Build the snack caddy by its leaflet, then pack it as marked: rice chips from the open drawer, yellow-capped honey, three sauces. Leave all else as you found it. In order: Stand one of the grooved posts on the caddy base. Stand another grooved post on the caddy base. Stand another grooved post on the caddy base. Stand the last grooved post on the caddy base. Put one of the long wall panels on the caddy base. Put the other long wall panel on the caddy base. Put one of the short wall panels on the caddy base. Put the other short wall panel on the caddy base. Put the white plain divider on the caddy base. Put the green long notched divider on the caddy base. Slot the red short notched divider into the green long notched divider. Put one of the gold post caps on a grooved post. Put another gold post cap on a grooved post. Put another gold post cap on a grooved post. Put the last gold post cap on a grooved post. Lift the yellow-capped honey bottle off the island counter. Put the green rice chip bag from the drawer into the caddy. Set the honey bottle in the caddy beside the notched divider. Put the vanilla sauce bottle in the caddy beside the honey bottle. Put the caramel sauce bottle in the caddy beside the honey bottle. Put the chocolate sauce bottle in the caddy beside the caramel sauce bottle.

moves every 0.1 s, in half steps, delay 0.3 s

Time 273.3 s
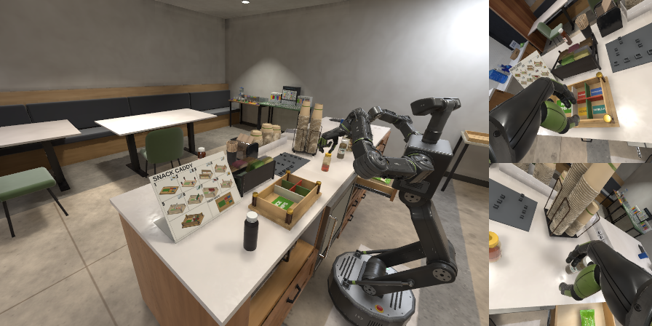C526 R715609620499600500461500592042t515519624i524575625m507576625r490540566l478539560e798580612 L613597516500600501592500462021t515471624i524436625m506435625r490460566l479460560e618581440

B500500429
B500500435
B500500441
B501501447
B500501454
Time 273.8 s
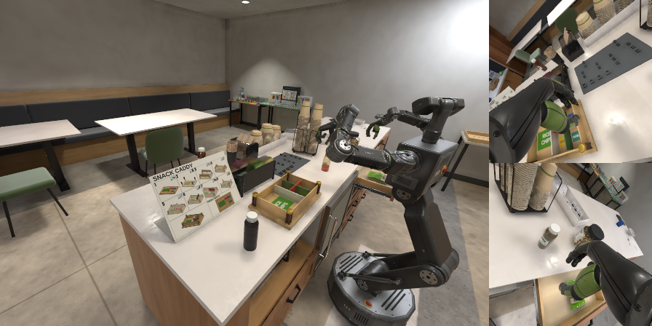C526 R750609621499600500488500599042t515519624i524575625m507576625r490540566l478539560e828580591 L624597550500600501578500438021t515471624i524436625m506435625r490460566l479460560e608581475

B500500463
B500500472
R501498498 B500500481
B500500491
hold
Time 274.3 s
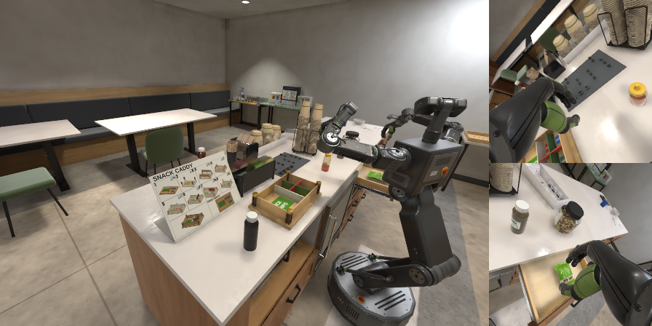C526 R769609618499600500503500600042t515519624i524575625m507576625r490540566l478539560e842580575 L633597567500600501568500427021t515471624i524436625m506435625r490460566l479460560e606581497

hold
L513512515500498500500t500508500i500492500m500492500
L529528535500496500500t500520500i500480500m500480500
L543540552500492500500t500526500i500474500m500475500e516486554
L550548562500490500500m500481500e521484563
